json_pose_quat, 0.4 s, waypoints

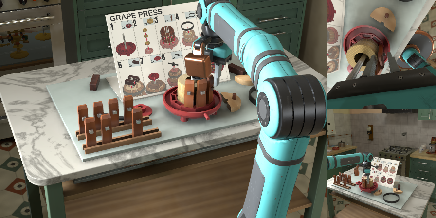R 453 -177 133, 0 0 -100, -92 -39 0, 32. Camera -651 798 914, 69 -50 -52, -58 -81 1
{"arm": {"position": [0.453, -0.177, 0.133], "rotation": [0.000, 0.834, -0.552, 0.002], "gripper": 0.032}}

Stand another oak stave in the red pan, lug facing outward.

{"arm": {"position": [0.454, -0.148, 0.176], "rotation": [0.001, 0.832, -0.555, 0.001]}}
